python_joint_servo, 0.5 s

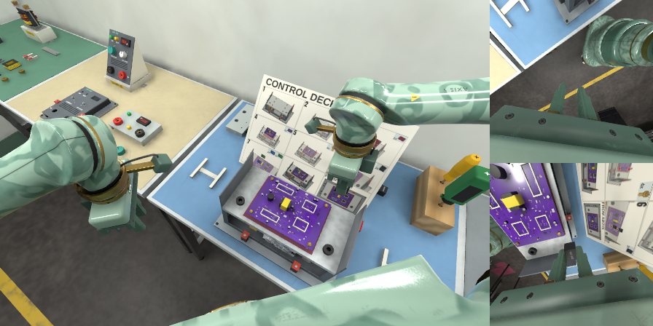R joints 88 64 -101 129 -135 111 -13, 313 -295 208, -14 -16 -98, 70 -72 2, 19. L joints 59 38 -66 128 122 -137 42, 332 143 222, -2 1 -100, -100 1 2, 22. Torso joints 416. Base. Camera 113 -18 644, 58 -14 -80, -24 -97 0
right.servo_j([1.531, 1.115, -1.767, 2.255, -2.351, 1.929, -0.232])
right.gripper.move(0.019)
left.servo_j([1.035, 0.662, -1.152, 2.232, 2.130, -2.390, 0.739])
left.gripper.move(0.022)
torso.move(0.416)
base.move(0.000, 0.000, 0.000)

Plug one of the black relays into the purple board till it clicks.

right.servo_j([1.408, 0.889, -1.757, 2.207, -2.401, 1.884, -0.029])
right.gripper.move(0.000)
